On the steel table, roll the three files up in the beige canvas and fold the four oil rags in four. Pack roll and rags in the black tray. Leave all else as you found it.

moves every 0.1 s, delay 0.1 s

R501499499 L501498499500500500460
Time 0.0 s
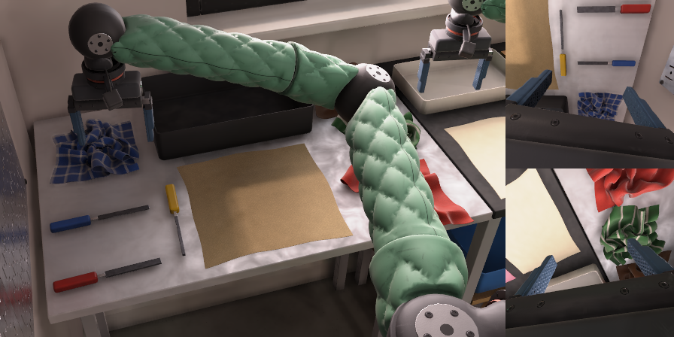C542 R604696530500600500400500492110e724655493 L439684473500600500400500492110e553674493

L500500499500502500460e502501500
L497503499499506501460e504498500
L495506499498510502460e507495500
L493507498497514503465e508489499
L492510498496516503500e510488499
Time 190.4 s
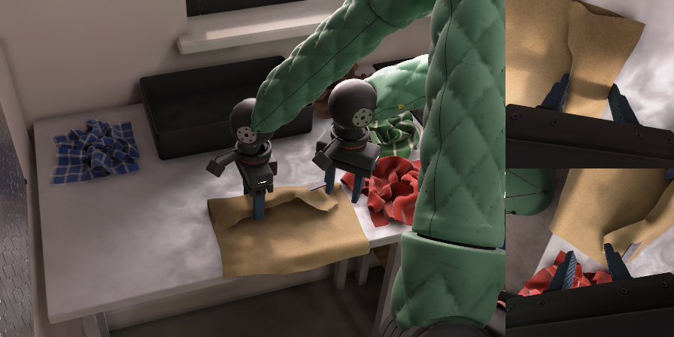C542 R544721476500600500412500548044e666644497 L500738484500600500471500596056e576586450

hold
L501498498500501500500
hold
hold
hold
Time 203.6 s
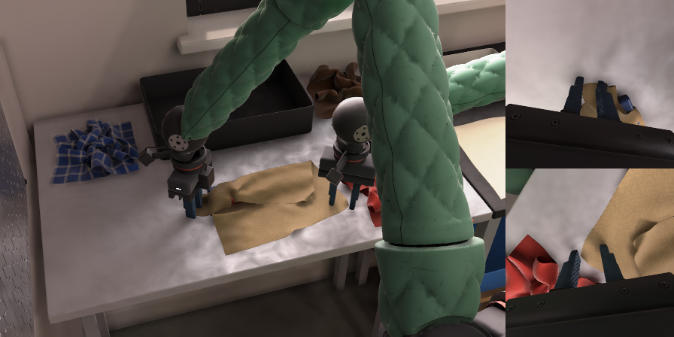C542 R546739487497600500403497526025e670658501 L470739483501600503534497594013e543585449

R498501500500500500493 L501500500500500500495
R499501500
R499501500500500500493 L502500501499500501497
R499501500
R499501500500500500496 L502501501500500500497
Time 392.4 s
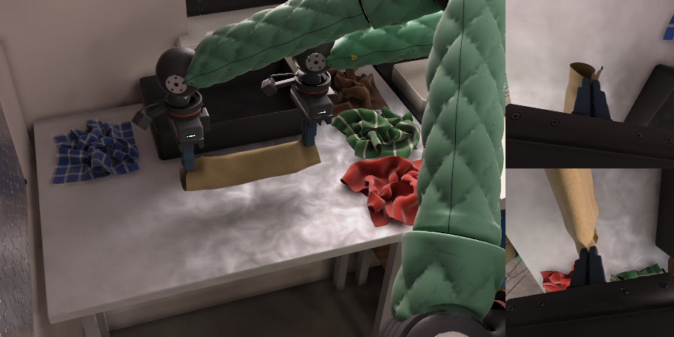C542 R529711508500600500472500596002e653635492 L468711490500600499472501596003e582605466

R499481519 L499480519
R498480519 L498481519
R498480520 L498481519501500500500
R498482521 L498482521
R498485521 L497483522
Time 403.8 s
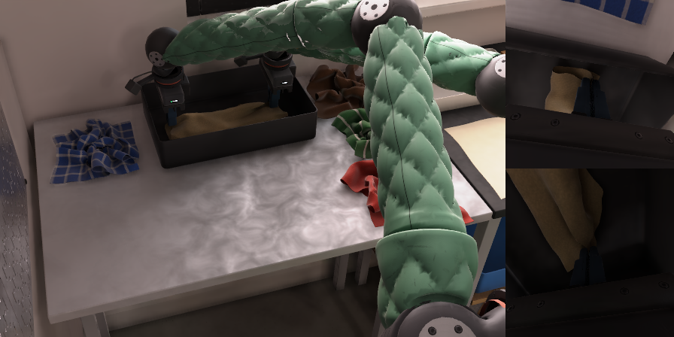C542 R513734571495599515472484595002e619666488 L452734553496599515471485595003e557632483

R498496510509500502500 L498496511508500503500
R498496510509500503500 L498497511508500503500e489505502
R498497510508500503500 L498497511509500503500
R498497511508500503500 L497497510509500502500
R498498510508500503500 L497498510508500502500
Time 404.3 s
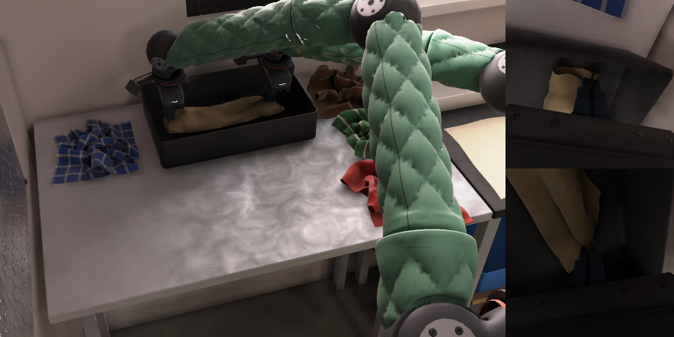C542 R511733577491595529472470591002e620664488 L450733560491595529473469591003e556629482

R498498510508500503500 L498498511508500503500
R498499510508500502500 L498498511508500503500e493513506
R498499510508500502500 L498498511508500502500e494516507
R498499510508500503500 L498499510507500502500e495519508
R498499510507500503500 L497499510507500503500e495519508
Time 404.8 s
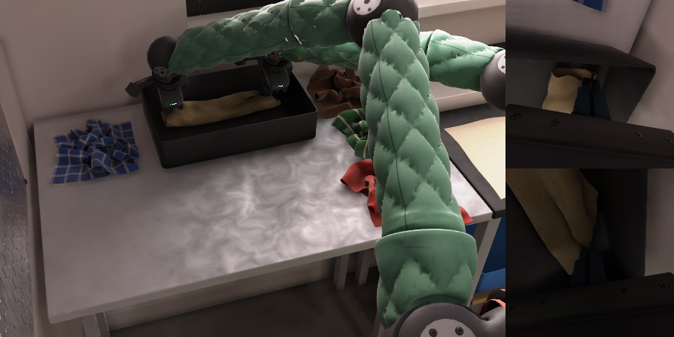C542 R509733584487590542474456586002e621663488 L449733566488590542474456586003e555629482

R499498510507500502500 L497498510507500503500e493517507
R499498509506500502500 L497498509506500502500
R498499508505500502500 L497499509505500501500e491518507
R498499509505500501500 L498499510505500501500e494522509
R498499509505500501500 L499499510505500502500e496525510
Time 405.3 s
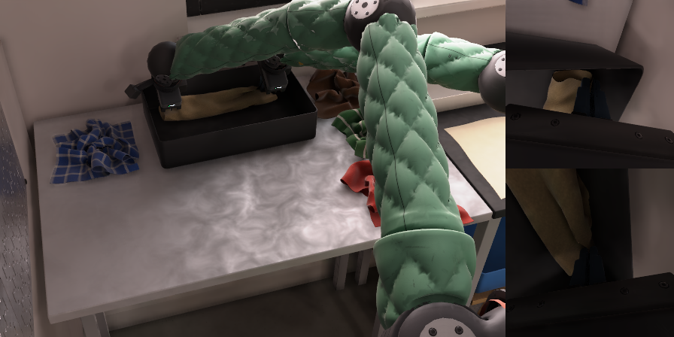C542 R507734590484584551476446581002e619665488 L447734572485584551476446581003e555633484

R499499508504500501500 L498499509504500502500e496524509
R500498508504500501500 L499499508503500501500
R499498506503500501500 L499499508503500501500
R500498504503501501500 L499498505503500501500
R500498502 L499498503
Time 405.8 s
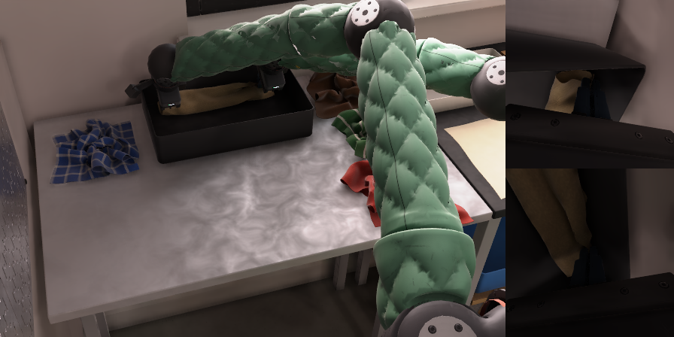C542 R506734595483581556477441577002e616668487 L445734577483581557477441578003e555636485

R501498500501500501500
hold
hold
hold
hold
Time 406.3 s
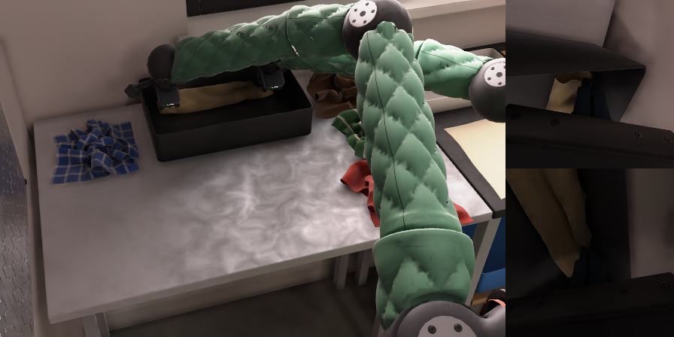C542 R506734595482580557478440577002e616668487 L445734578483580557477440577003e554636485

R501498498
hold
R501498498
R501498498
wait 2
R501498498500500500512 L501498499500500500511
hold
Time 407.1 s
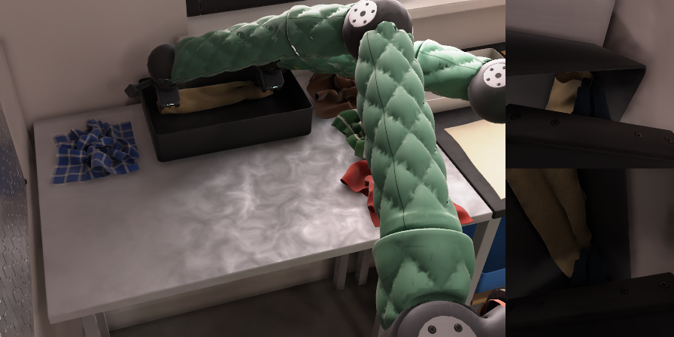C542 R505734595483580557477440577005e615668486 L445734578483580557477440577009e554636485

hold
hold
hold
hold
hold
hold
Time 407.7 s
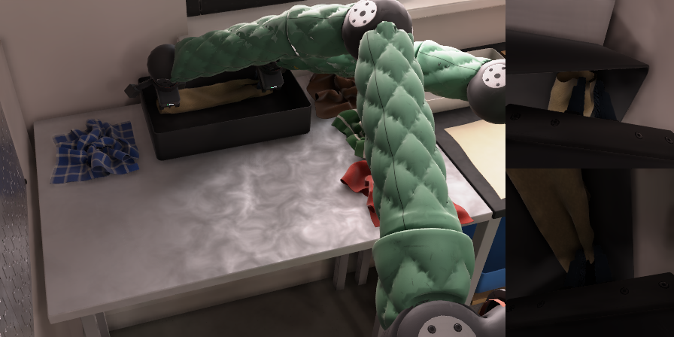C542 R505734595483580557477440577014e615668486 L445734578483580557477440577014e554636485

hold
L501498499
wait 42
R504488492 L503488492
R506478484 L506478485
R509465476 L509466477
R511460471 L510461471
R513460467498499499500 L508460466498501500500
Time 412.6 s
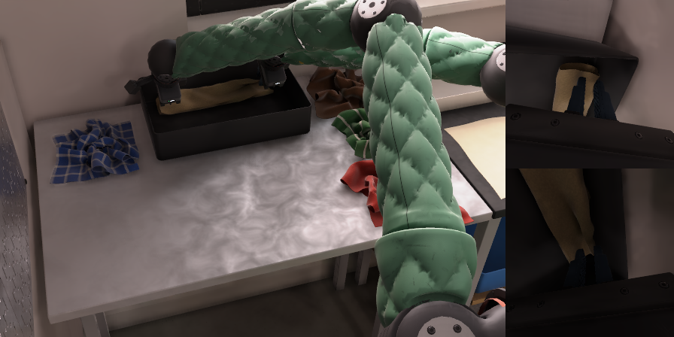C542 R508725588482580558478440577014e625653488 L447725571483580557477440577014e561626481

R516467464496499498500 L506466462496502500500
R521476462493499497500 L504475458492504499500e503487493
R526483459490498496500 L501482453489506499500e499490494
R530488457488498495500 L499487451487507499500e497494497
R531490456487498495500 L500490451487507499500e497498499
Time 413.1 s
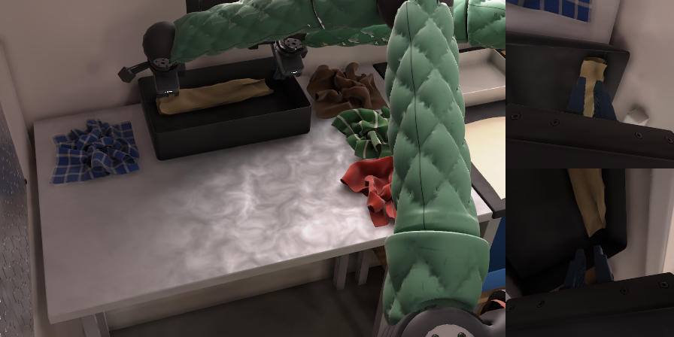C542 R518711568485586548473449582014e642636489 L449711548487587548483450585014e566614474

R531491456487498495500 L500491451487507499500e497500500
R532493454486497495500 L499491449486507500500e497501501
R531495455487497495500 L499492448486507500500
R531497455488498495500 L500494446487508499500
R530502456489498496500e521501504 L500497447489508499500
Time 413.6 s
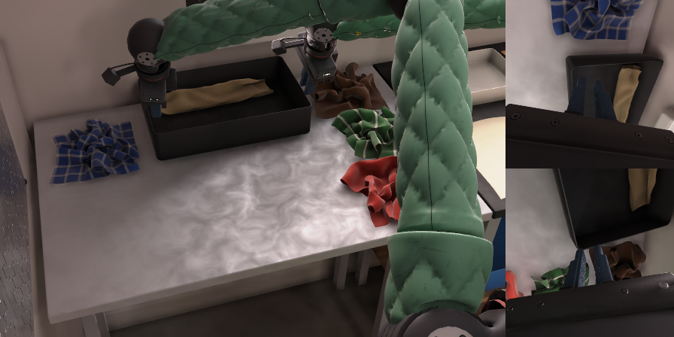C542 R534708545491596528466471589014e659628490 L448706522492596528494472596014e567610471

R529506456490498496500 L500499446491508500500
R528510456492498497500 L502501446492508500500e495496498
R527512457494498498500 L503502446493508499500
R527513459494498498500 L503503446494508499500
R525513461494498498500 L503504448495508499500
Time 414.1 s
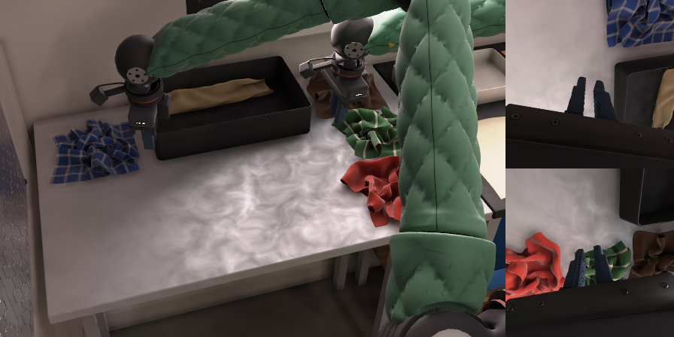C542 R548713522495599514461485591014e673626490 L449707493497599515508486599014e567604467

R524513462495498498500e516506503 L503504448495508500500
R524514461495498498500e515505502 L503504447494508500500e492495496
R525514460495498498500e516506503 L503503446494508499500
R525513461495498498500e515508504 L503503448495508499500
R522511466495498498500e513508504 L503503454496507500500
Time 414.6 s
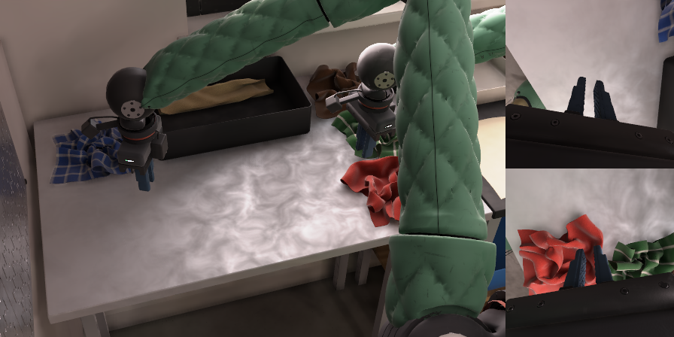C542 R561720502498600506457494590014e683625490 L450710466499600506523494597014e563597462

R518510471496499499500 L502502462496506500500
R514508478497499499500 L502501470496504500500
R510505484498499499500 L502501479497503500500
R506502491 L502500488
R503500496499500500500
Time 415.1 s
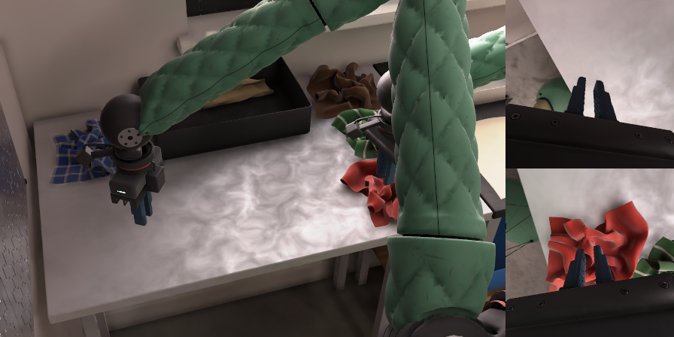C542 R568725490500600501455499589014e687626490 L451712450500600500531500595014e560595461

hold
hold
R501501500500500500536
R501505500
R502509500
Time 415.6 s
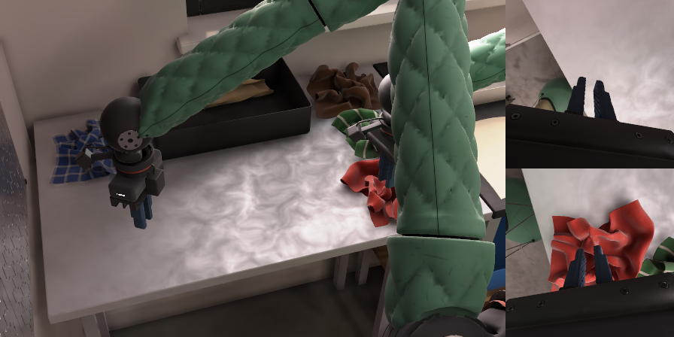C542 R569726489500600500455500589029e687627491 L451712449500600500531500595014e560595461

R503511499
R503512499
R502512500
R502510500
R502509499e497507503
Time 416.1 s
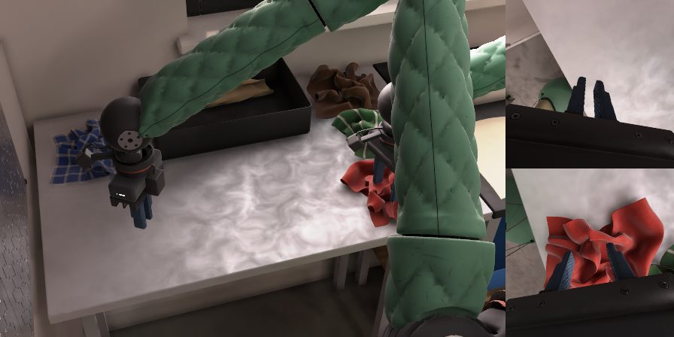C542 R569733490500600500455500589050e686631493 L451712449500600500531500595014e560595461

R502506499
R501504499
hold
hold
hold
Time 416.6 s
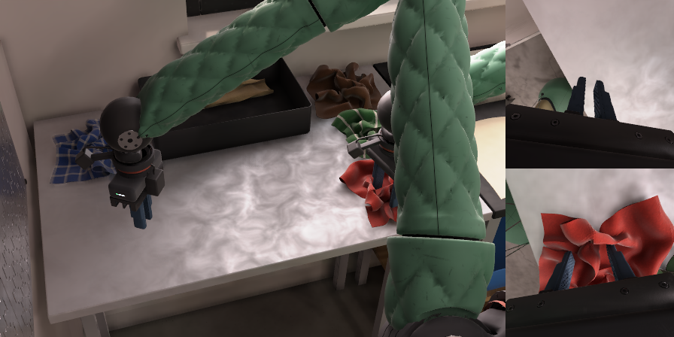C542 R570736490500600500455500589050e686631493 L451712449500600500531500595014e560595461

hold
R501500499
R501501499
R501503499
R501503499
R501503499
R501503499
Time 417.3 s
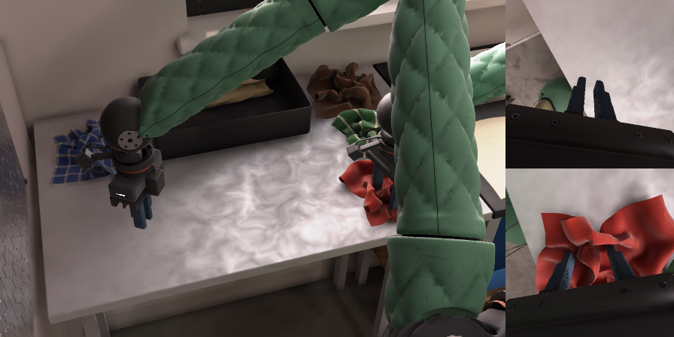C542 R570737490500600500455500589050e685632493 L451712449500600500531500595014e560595461

R501502499
hold
R501499499
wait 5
R492499500
R481499501
